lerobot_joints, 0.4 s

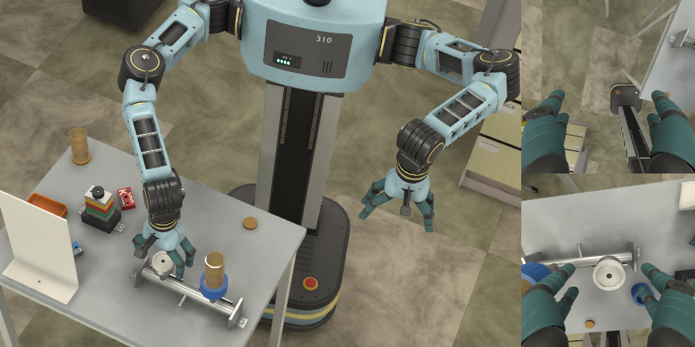R joints 95 26 -105 56 -79 81 -41, 610 -209 126, 0 0 -100, -34 -94 0, 88, tips 19 -52 131, 19 52 131, -19 52 131, -19 -52 131. L joints 127 42 -114 80 -64 97 -56, 522 254 324, 0 0 -100, 0 -100 0, 112, tips 19 66 131, 19 -66 131, -19 -66 131, -19 66 131. Torso joints 748. Base. Camera 1599 89 1720, -62 -7 -78, -19 98 7
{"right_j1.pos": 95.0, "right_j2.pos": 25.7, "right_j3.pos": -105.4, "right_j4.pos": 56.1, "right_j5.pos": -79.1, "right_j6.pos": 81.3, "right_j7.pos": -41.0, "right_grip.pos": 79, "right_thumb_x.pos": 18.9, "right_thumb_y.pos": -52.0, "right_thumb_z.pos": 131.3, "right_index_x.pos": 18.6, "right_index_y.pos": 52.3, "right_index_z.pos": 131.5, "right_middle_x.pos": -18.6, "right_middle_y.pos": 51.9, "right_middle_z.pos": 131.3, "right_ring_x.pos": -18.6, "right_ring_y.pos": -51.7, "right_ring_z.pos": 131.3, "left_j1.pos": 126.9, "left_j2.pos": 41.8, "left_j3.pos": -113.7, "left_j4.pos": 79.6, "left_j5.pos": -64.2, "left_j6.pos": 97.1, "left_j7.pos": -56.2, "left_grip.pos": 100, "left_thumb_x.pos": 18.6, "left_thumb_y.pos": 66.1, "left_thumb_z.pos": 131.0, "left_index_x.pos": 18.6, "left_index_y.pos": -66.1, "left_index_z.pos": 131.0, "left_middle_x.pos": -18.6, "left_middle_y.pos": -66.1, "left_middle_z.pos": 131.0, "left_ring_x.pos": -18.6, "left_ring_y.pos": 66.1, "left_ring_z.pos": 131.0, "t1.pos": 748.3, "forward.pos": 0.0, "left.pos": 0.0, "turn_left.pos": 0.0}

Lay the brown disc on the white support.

{"right_j1.pos": 101.9, "right_j2.pos": 31.2, "right_j3.pos": -104.8, "right_j4.pos": 72.8, "right_j5.pos": -78.0, "right_j6.pos": 84.7, "right_j7.pos": -30.3, "right_grip.pos": 41, "right_thumb_x.pos": 18.9, "right_thumb_y.pos": -27.7, "right_thumb_z.pos": 113.0, "right_index_x.pos": 18.6, "right_index_y.pos": 29.8, "right_index_z.pos": 114.8, "right_middle_x.pos": -18.6, "right_middle_y.pos": 27.9, "right_middle_z.pos": 112.9, "right_ring_x.pos": -18.6, "right_ring_y.pos": -28.8, "right_ring_z.pos": 112.9, "left_j1.pos": 126.9, "left_j2.pos": 41.8, "left_j3.pos": -113.6, "left_j4.pos": 79.6, "left_j5.pos": -64.2, "left_j6.pos": 97.1, "left_j7.pos": -56.2, "left_grip.pos": 100, "left_thumb_x.pos": 18.6, "left_thumb_y.pos": 66.1, "left_thumb_z.pos": 131.0, "left_index_x.pos": 18.6, "left_index_y.pos": -66.1, "left_index_z.pos": 131.0, "left_middle_x.pos": -18.6, "left_middle_y.pos": -66.1, "left_middle_z.pos": 131.0, "left_ring_x.pos": -18.6, "left_ring_y.pos": 66.1, "left_ring_z.pos": 131.0, "t1.pos": 748.0, "forward.pos": 0.0, "left.pos": 0.0, "turn_left.pos": 0.0}
